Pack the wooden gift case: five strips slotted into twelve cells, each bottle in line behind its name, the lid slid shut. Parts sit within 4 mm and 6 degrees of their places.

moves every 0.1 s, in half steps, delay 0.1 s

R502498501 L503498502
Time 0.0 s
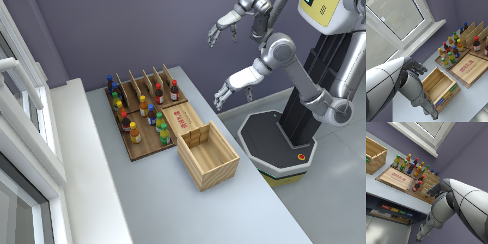C549 R550665522500600500402500478104t509490633i525612635m507613635r489613631e610681571 L545655414500600500597500522104t509510633i525388635m507387635r489387631e635661407

Ri499500500m500498500
Ri497500500m499479498r500489501 L500498503
Ri494500500m498453484r499455493
R502500504i493500499m500441458r499436468
Rm501457454r500445443
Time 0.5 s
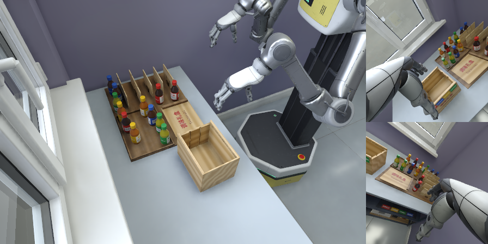C549 R550665522500600500402500478089t509490633i521612635m505578627r488584630e610681570 L545655414500600500597500522104t509510633i525388635m507387635r489387631e635661407

Rm502481466r501474448
Rr501494475
Rm500499493r501499493
Rm500500495r501501497
hold
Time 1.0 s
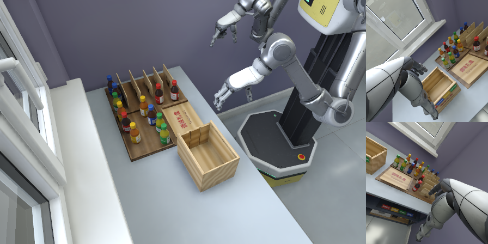C549 R550665522500600500402500478074t509490633i517612634m506547583r489542574e610681571 L545655414500600500598500522104t509510633i525388635m507387635r489387631e635661407

Rr500501498
Rt500503501i499495502 L503498502
Rt501506501i499490502 L509498492500498500500
Rt502509500i500487501 L514496478500494500500
Rt502511500i500488500 L523496457500488500500
Rt502510500i500491500 L531498441500484500500
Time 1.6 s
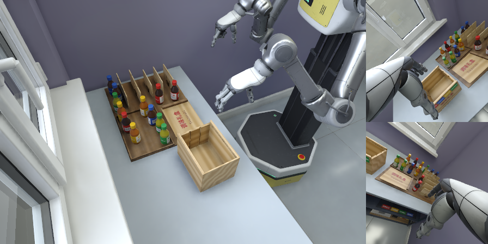C549 R550665522500600500402500478062t510496634i516602636m507547581r489543571e610681571 L547655412500600500597500524104t509510633i525388635m507387635r489387631e637661406

Rt502510500i500491500 L537498437499482502500
Rt502510500i500490500 L536498442497484500500
Rt502510500i500490500 L529496457498488499500
Rt502511500i500490500 L519498472500492500500
R500498503t502510500i500490500 L510498487500496500500
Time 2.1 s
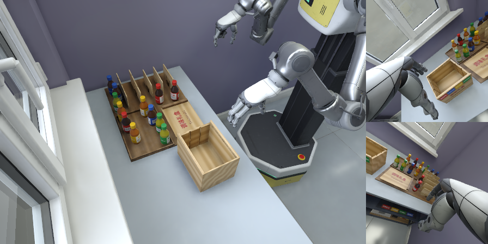C549 R550665522500600500403500478039t512512634i516587636m507547581r489543571e610681571 L555655396500600500593500537104t509510633i525388635m507387635r489387631e645661402

Rt501509500i500489499 L505498497
Rt501507500i500489499
Rt501507500i500488500
Rt501508500i500491500
Rt502509500i500496500
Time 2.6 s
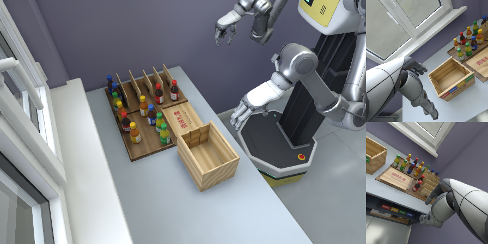C549 R550665522500600500402500478018t514525634i516571635m507547580r489543571e610681571 L556655394500600500592500539104t509510633i525388635m507387635r489387631e646661402

R502498504t500504500i500498499 L502496504
R503498505t501508498i502489497m500500498r500500499
Rt500499500i500499500m500500499r501500500 L502496504
Rt500502501r500500501
Rt500501501m500500501r500500501
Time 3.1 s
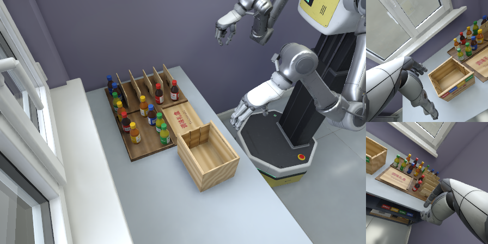C549 R550665522500600500402500478003t516535633i518560634m507547579r489543571e610681571 L556655394500600500592500539104t509510633i525388635m507387635r489387631e646661402

Rt500502500
Rt501511497i502490497m500500499r500500498 B501501501
Rt500502500i500499500m500500501r500500499 B507506504
R502498501t501508498i501494498m500500498r500500498 B516514510
Rt499496501i498507502m500500501r500500501 B526522516
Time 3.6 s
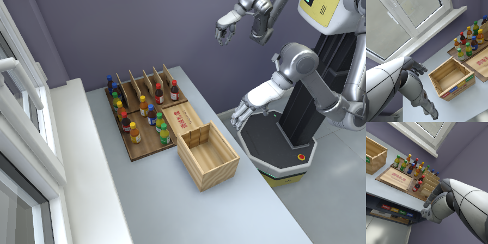C549 R549665521500600500403500477000t517540633i518559633m507547580r489543571e609681569 L556654393500600500592500539104t509510633i525388635m507387635r489387631e646661401

B534529520
Ri499506502 B540536524
B545540528
L507496501 B548543530
B549544530
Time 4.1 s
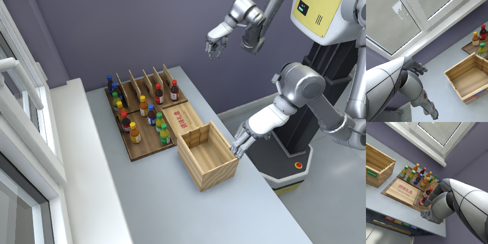C549 R535665491500600500405500470003t516537634i517565636m507547581r489543571e591681544 L552655364500600500589500546104t509510633i525388635m507387635r489387631e642661379

B547542529
B544539528
B540535525
B533529520
B524521515
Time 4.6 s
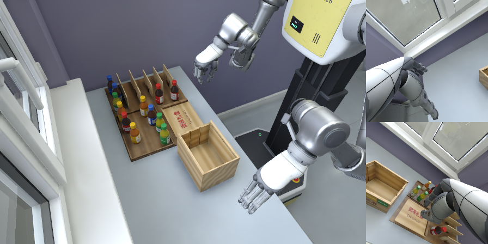C549 R522665450500600500408500460004t516536634i517565636m507547581r489543571e572681509 L552655325500600501583500555104t509510633i525388635m507387635r489387631e639661350

B516514510
hold
hold
hold
hold
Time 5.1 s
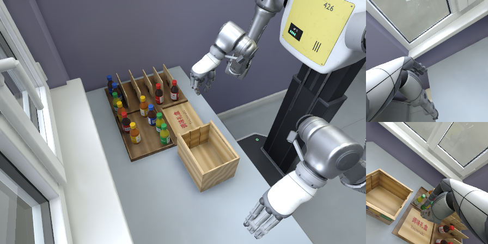C549 R519665438500600500410500457004t516536634i517565636m507547581r489543571e567681498 L553655314500600500581500558104t509510633i525388635m507387635r489387631e639661341

hold
hold
hold
hold
hold
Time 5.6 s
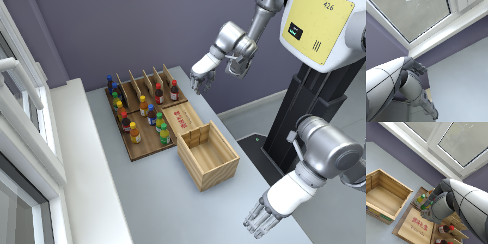C549 R519665437500600500410500457004t516536634i517565636m507547581r489543571e567681498 L553655314500600500581500558104t509510633i525388635m507387635r489387631e639661341

E490501
E466505
E432510
E400515
E378518
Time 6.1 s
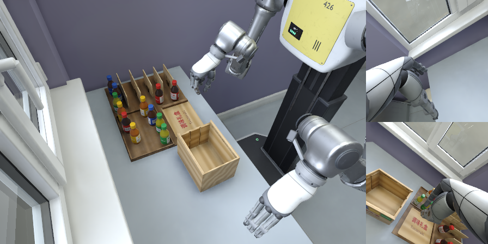C549 R519665438500600500410500457004t516536634i517565636m507547581r489543571e567681498 L553655314500600500581500558104t509510633i525388635m507387635r489387631e639661341

E372519
E382517
E409513
E445508
hold
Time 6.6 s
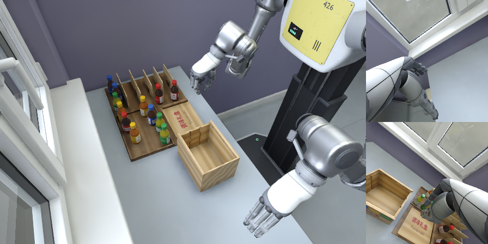C549 R519665438500600500410500457004t516536634i517565636m507547581r489543571e567681498 L553655314500600500581500558104t509510633i525388635m507387635r489387631e639661341

hold
hold
hold
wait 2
R500500502
R488506505502500502500
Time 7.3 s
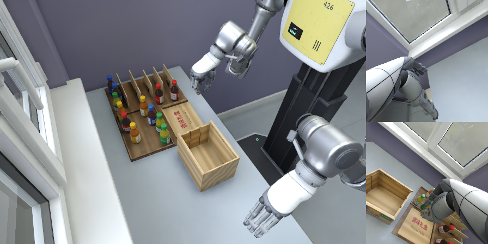C549 R519665438500600500410500457004t516536634i517565636m507547581r489543571e567681498 L553655314500600500581500558104t509510633i525388635m507387635r489387631e639661341

R459520512504498504500
R422538523508496506500e465496550
R383554541511494511500e449490575
R348564567511494513500e440482597
R322564596509496515500e437472613
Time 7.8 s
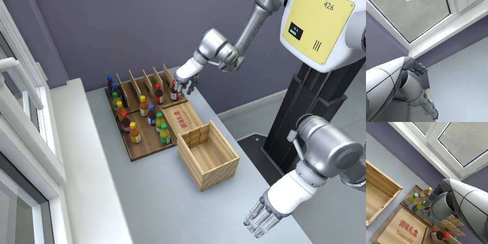C549 R499675444495600508411499454004t516536634i517565636m507547581r489543571e560680507 L553655314500600500581500558104t509510633i525388635m507387635r489387631e639661341

R306554629505500516500e437460622
R303534655501502518500e441448625
R311508673499506522500e447442619
R333482674495508524500e458440606
R364466658493508522500e469444586
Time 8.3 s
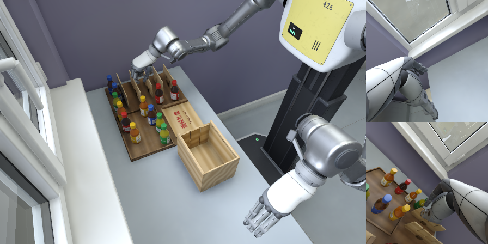C549 R448684480482598512411489455004t516536634i517565636m507547581r489543571e543668537 L553655314500600500581500558104t509510633i525388635m507387635r489387631e639661341

R400460628495508520500e478454563
R439468585497506514500e488470537
R474482539
R493492512500500504500
R502496502500500504500
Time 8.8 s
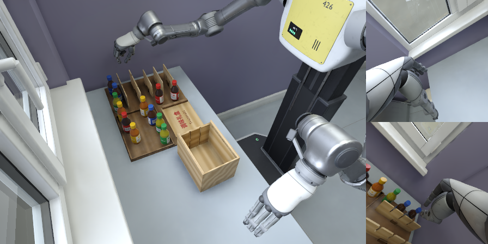C549 R429677504472596510411478460004t516536634i517565636m507547581r489543571e538658552 L553654314500600500581500558104t509510633i525388635m507387635r489387631e639661341

hold
R502498500
R498512500
R494530502
R488554501
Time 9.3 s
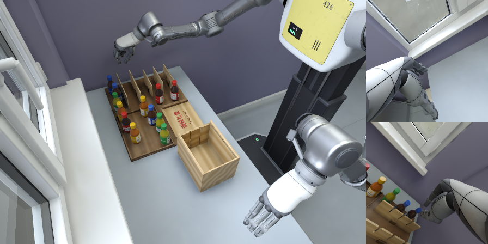C549 R428679504471595510411477460004t516536634i517565636m507547581r489543571e539658552 L553655314500600500581500558104t509510633i525388635m507387635r489387631e639661341

R482578501
R480588501
R482586503500502502500
R486568501
R492546500
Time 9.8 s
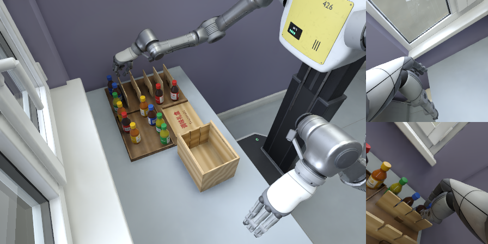C549 R423700504471595510411477460004t516536634i517565636m507547581r489543571e540662546 L553655314500600500581500558104t509510633i525388635m507387635r489387631e639661341

R496524500
hold
hold
R502498502
hold
R502502502
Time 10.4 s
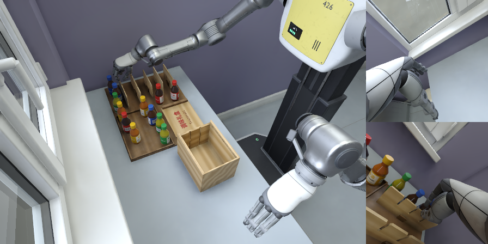C549 R422705504471595510411477461004t516536634i517565636m507547581r489543571e540664543 L553655314500600500581500558104t509510633i525388635m507387635r489387631e639661341

R500512504
R498524506500498502500
R494530506
R494532508
R494526506
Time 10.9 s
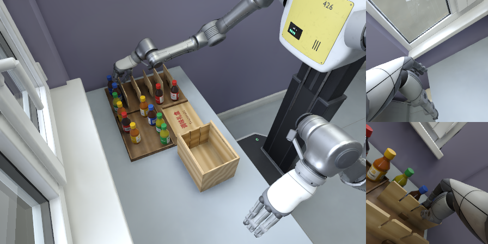C549 R421711505470595510412476460004t516536634i517565636m507547581r489543571e540664542 L553655314500600500581500558104t509510633i525388635m507387635r489387631e639661341

R496518504
R498508500
hold
hold
hold
hold
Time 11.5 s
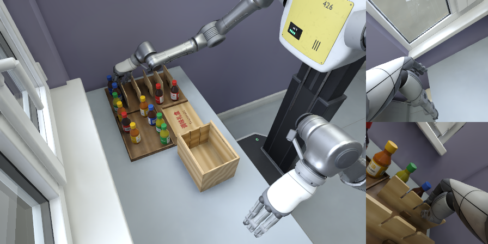C549 R420714506470595510412476460004t516536634i517565636m507547581r489543571e539664540 L553655314500600500581500558104t509510633i525388635m507387635r489387631e639661341

hold
R502496498
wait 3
Rt500501501i500497500
Rt501504501i501495500
Ri501495500
Rt501506500i501494500
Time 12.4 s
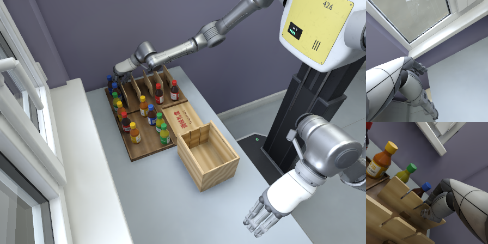C549 R420714505470595510412476460000t516538635i517562636m507547581r489543571e539664540 L553655314500600500581500558104t509510633i525388635m507387635r489387631e639661341

Rt501506500i500495500
Rt501506500i500495500
Rt501509496i502490496m500500499r500500499
Rt502520491i504478490m500500496r500500497
Rt504533483i506470483
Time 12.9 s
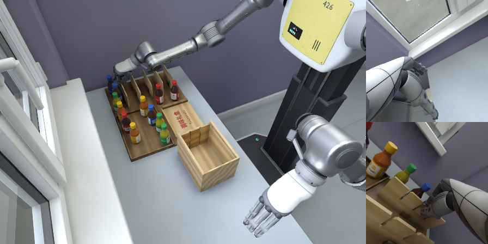C549 R420714505470595510412476460000t517540635i518556636m507547580r489543571e539664540 L553655314500600500581500558104t509510633i525388635m507387635r489387631e639661341

Rt504535483m500500496r500500497
R502492500t504534484i505470483m500500497r500500497
R502476500t504532485m500500497r500500497
R502456500t504532485m500500497r500500497
R502434500t504532485m500500497r500501497
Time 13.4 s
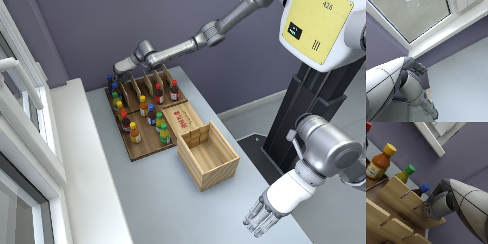C549 R420711505470595510412476460000t517543634i518557635m507547574r489544566e539664540 L553655314500600500581500558104t509510633i525388635m507387635r489387631e639661341

R502418502t504532485m500500497r500501497
R502404502t504532485i506468483m500500497r500501497
R504394498500498498500t504532485m500500497r500501497
R511392489t503531485m500501497
R521402475502500498500t503532485r500501499
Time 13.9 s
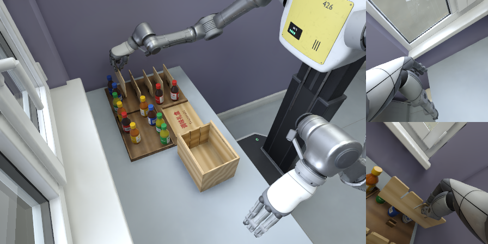C549 R420688505470595510412476459000t517544634i518557636m507547569r489545561e536659547 L553655314500600500581500558104t509510633i525388635m507387635r489387631e639661341

R543430452502500498500t503532485r500501499
R562460434t503532485e503510486
R573484422502498496500t503532485
R577496420t503532485
R577500418t503532485
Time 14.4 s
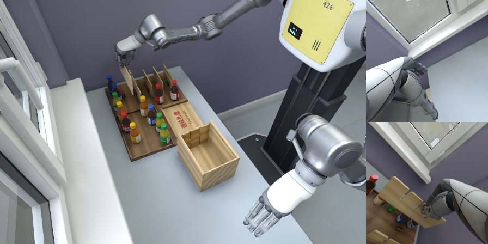C549 R434675490471595511412478458000t517543634i518557636m507548568r489546560e536659547 L553655314500600500581500558104t509510633i525388635m507387635r489387631e639661341

R575502418500500498500t503532484
R575502416t503532484
R575500418t503532484
R577500418502500496500t503532485
R575500418t503532485
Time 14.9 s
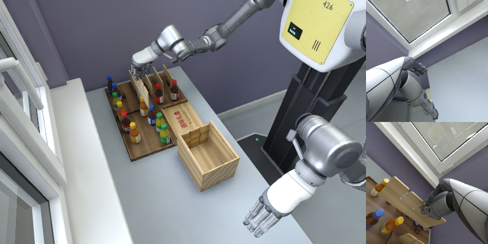C549 R454675468472595511412479458000t517544634i518557636m507548568r489546560e542668535 L553655314500600500581500558104t509510633i525388635m507387635r489387631e639661341

R575500418t503532485e511518445
R575500418500498498500t503532484
R575500420t503532484
R575500420t503532484
R573500420502500498500t503532484
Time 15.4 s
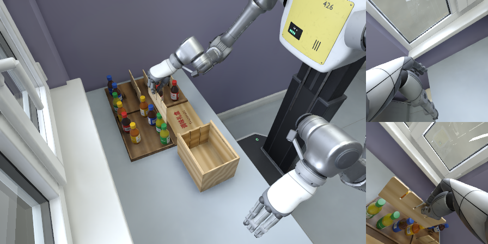C549 R473675446473596512412480457000t517544634i518557636m507548568r489546560e546673520 L553655314500600500581500558104t509510633i525388635m507387635r489387631e639661341

R573500420t503532485
R575500420500498496500t503532485e506502440
R575500422t503532484e489492451
R573500422t503532484e495492446
R573500424502500498500t503532484e512494433
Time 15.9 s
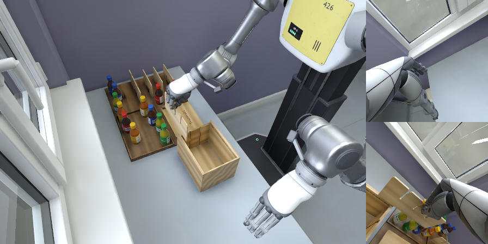C549 R493676424474596513412482457000t517544634i518557636m507548568r489546560e549675504 L553655314500600500581500558104t509510633i525388635m507387635r489387631e639661341

R575498422t503532484e522496425
R573498422500498498500t503532484e526496427
R568498428t503532485e526494431
R560498437500498496500t503531485e519490443
R545500455t503531484e498486462
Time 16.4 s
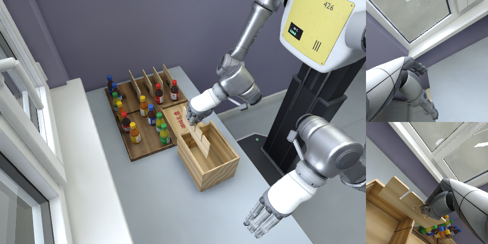C549 R512676404475596514412483456000t517544634i518557636m507548568r489546560e555674486 L553655314500600500581500558104t509510633i525388635m507387635r489387631e639661341

R528498474t503532484e483484479
R513498491t503532484e486492491
R504498500t503531485e494496496
Rt503531485
Rt503531485
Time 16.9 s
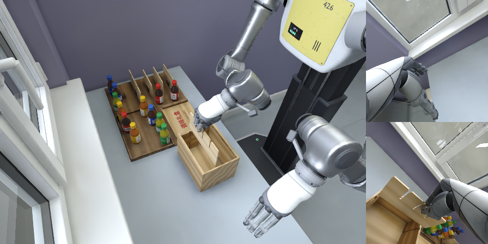C549 R517676398476596514412484456000t517544634i518557636m507548568r489546560e554671481 L553655314500600500581500558104t509510633i525388635m507387635r489387631e639661341

Rt503531485
Rt503531485
R500498504t503531485
Rt503531485i506468482
R500498504t503531485
Rt503531485
Rt503531485
Rt503532485
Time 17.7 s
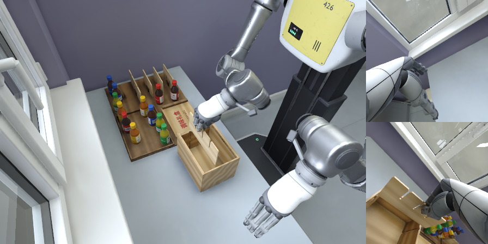C549 R517676399476596514412485456000t517544634i518557636m507548568r489546560e554671481 L553655314500600500581500558104t509510633i525388635m507387635r489387631e639661341

R502500504498502502500t503532485
R502502504t503531485
R502510504t503532485
R502518502t503532485
R502522498t503532485
R504522496t503532485
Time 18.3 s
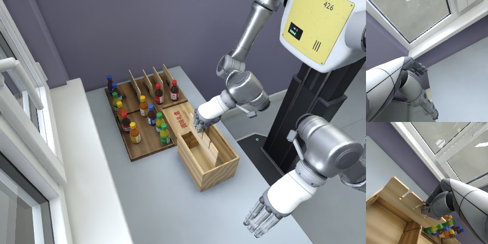C549 R517679399476596513411483457000t517543634i518557636m507548568r489546560e555672482 L553655314500600500581500558104t509510633i525388635m507387635r489387631e639661341

R504522496t503532484
R502524500498500500500t503532484
R500534504t503532485
R500544506496500500500t503532485
R500554506t503532485e505510522
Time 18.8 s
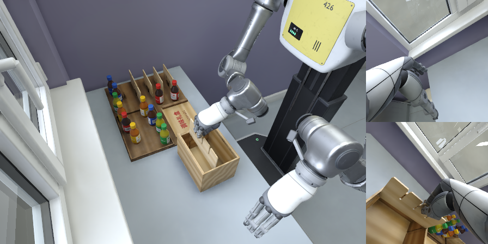C549 R517686398476596513411483457000t517543634i518557636m507548568r489546560e557674484 L553655314500600500581500558104t509510633i525388635m507387635r489387631e639661341

R500566506t503532485e505508522
R500572506498500500500t503532484e509508521
R502574504t503532484e511508517
R502568504t503532485
R500558502t503532485
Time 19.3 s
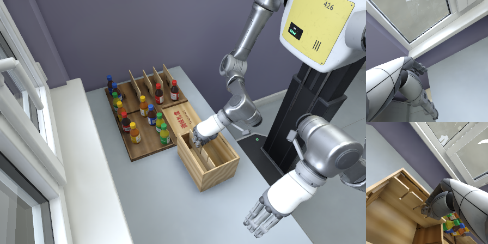C549 R517704398476596512411483457000t517543634i518557636m507548568r489546560e559676490 L553655314500600500581500558104t509510633i525388635m507387635r489387631e639661341

R500544502t503532485
R502530502t503532485
R502514504t503532485
Rt503532484
Rt503532484
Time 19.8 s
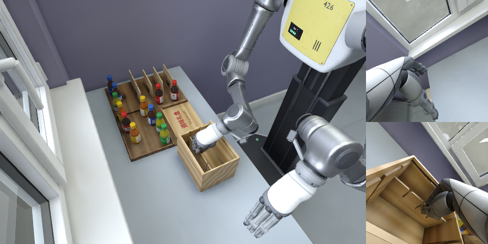C549 R517715398476596511411483457000t517543634i518557636m507548568r489546560e561678491 L553655314500600500581500558104t509510633i525388635m507387635r489387631e639661341

Rt503532485
R500500502t502529487i505471485
Rt501513495i502486494
Rt500499500i499500500
Ri500501500
hold
Rt500500499i501500500
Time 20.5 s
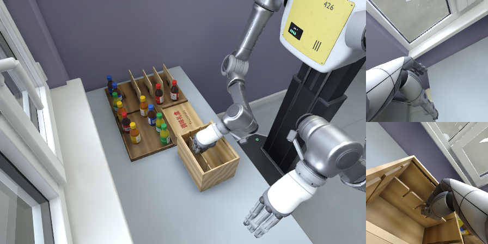C549 R517715398476596511411483457000t517541635i517558636m507548568r489546560e561678492 L553655314500600500581500558104t509510633i525388635m507387635r489387631e639661341

Rt500499500i500501500
Rt499495499i499505499m500500502r500499502
Rt499493500i499507499m500500504r500499505
Rt499495500m500499504r500499507
Rt499498500i499503500m500499508r500499506
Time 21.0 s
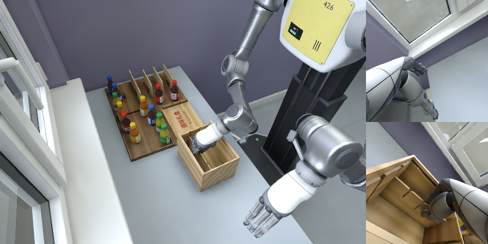C549 R517715398476596511411483457004t516536634i517564635m507548571r489545563e561678492 L553655314500600500581500558104t509510633i525388635m507387635r489387631e639661341

R502484502t500501500r500499506
R502464502m500501504r500499504
R498440506502500498500m500500502r500499503e485492489
R493418512504502498500m500500502e477488487
R476420533506502498500
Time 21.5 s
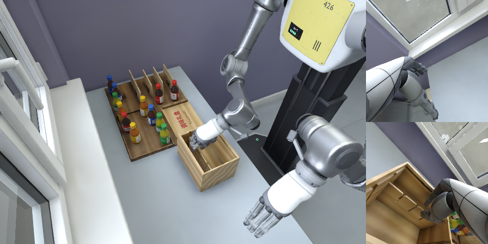C549 R516706399477597512411484457005t516536634i517566635m507547578r489543571e560677491 L553655314500600500581500558104t509510633i525388635m507387635r489387631e639661341

R457440558508502496500m500500502
R441468577508504496500
R437488586508504498500
R435500588506502498500e468494562
R435502586506502498500e466492564
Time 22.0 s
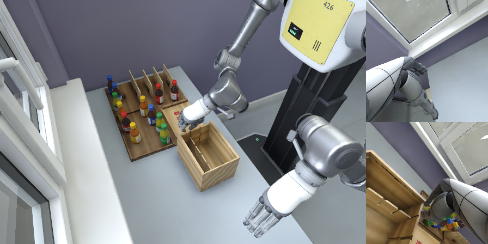C549 R503696416479596518410489458004t516536634i517566635m507547580r489543571e553676499 L553655314500600500582500558104t509510633i525388635m507387635r489387631e639661341

R437502586506504498500e470490562
R437502586506504498500e474488561
R437502586506502496500e476486561
R437502588506502496500e476484559
R435502588506502498500e476482559
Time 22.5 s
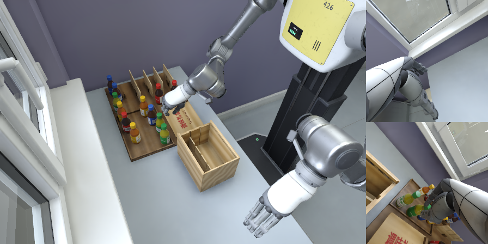C549 R486697439483596524409494460004t516536634i517566635m507547580r489543571e546673516 L553655314500600500581500558104t509510633i525388635m507387635r489387631e639661341

R435502588506502498500e479480557
R437502588506504498500e479478555
R437502586506504498500
R435502586506502498500
R435502586506502498500
